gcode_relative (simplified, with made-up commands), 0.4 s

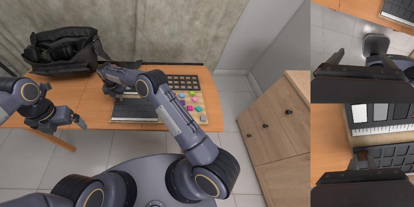R 554 134 42, -5 -4 -100, -19 -98 5, 29. L 288 278 252, 0 0 -100, 0 -100 0, 110. Base. Camera 42 -10 717, 54 -10 -83, -17 -99 0

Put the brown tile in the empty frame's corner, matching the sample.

T1 G91 G1 X-1.4 Y-0.5 Z-1.9 A1.3 B-2.1 C0.0 S0.0
T2 G91 G1 X-0.3 Y0.0 Z0.2
